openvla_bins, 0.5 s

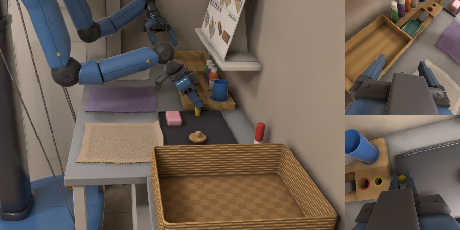R 91 -42 1465, 54 73 41, 9 43 -90, 19. L -31 -318 1864, 38 91 -16, -79 23 -57, 94. Base. Camera 624, 4 -91 -42

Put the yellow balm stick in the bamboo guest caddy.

129 109 121 128 128 128 42 128 128 128 128 128 128 255 128 128 128
